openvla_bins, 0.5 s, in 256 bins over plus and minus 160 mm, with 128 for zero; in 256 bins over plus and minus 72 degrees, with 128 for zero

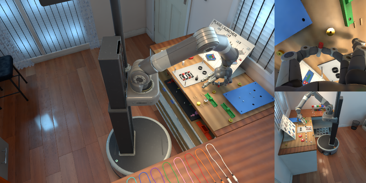R 591 -49 1470, 5 65 76, -99 -8 13, 9, tips 0 -19 158, 30 106 170, 0 14 160, -30 111 169. Base. Camera 1955, -5 -65 -76

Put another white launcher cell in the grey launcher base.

47 70 137 126 107 110 0 128 128 128 128 123 131 128 128 128 128 128 128 128 128 128
